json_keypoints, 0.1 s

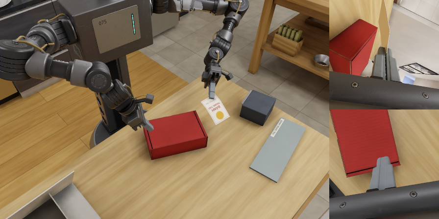R 576 -129 157, 22 42 -88, 93 -37 6, 0. L 570 179 134, 72 -65 -25, 30 -3 95, 0. Base. Camera 1157 -430 938, -58 37 -73, 57 82 -3
{"right": {"points": [549.4, -178.6, 263.1, 567.0, -125.0, 156.7, 585.6, -132.4, 157.9]}, "left": {"points": [483.6, 257.0, 164.2, 572.7, 178.7, 143.6, 566.6, 179.4, 124.4]}, "base": [0.0, 0.0, 0.000]}

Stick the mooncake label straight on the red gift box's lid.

{"right": {"points": [549.7, -178.7, 262.8, 566.6, -124.8, 156.4, 586.5, -132.7, 157.7]}, "left": {"points": [477.5, 198.1, 155.8, 556.4, 108.6, 140.0, 551.5, 109.9, 120.7]}}
